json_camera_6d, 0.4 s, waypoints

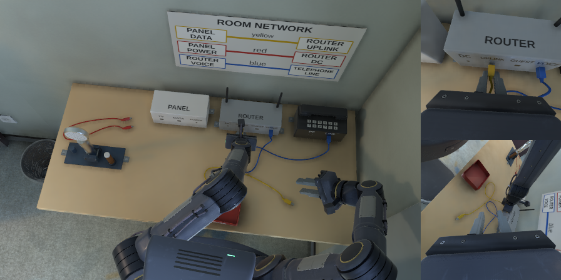R 291 147 1253, -67 -3 75, -38 -85 -37, 29. L 120 -20 1551, 8 -29 95, 99 10 -5, 14. Base. Camera 1471, -1 -39 -92
{"right": {"position": [0.291, 0.147, 1.253], "rotation": [-0.644, 0.531, -0.551, -0.378, -0.847, -0.374], "gripper": 0.029}, "left": {"position": [0.120, -0.020, 1.551], "rotation": [0.079, -0.952, -0.295, 0.994, 0.098, -0.051], "gripper": 0.014}, "base": [0.000, 0.000, 0.000]}

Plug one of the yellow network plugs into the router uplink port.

{"right": {"position": [0.291, 0.147, 1.253], "rotation": [-0.644, 0.532, -0.550, -0.379, -0.846, -0.374], "gripper": 0.029}, "left": {"position": [0.121, -0.030, 1.556], "rotation": [0.079, -0.951, -0.299, 0.994, 0.099, -0.052], "gripper": 0.000}, "base": [0.000, 0.000, 0.000]}
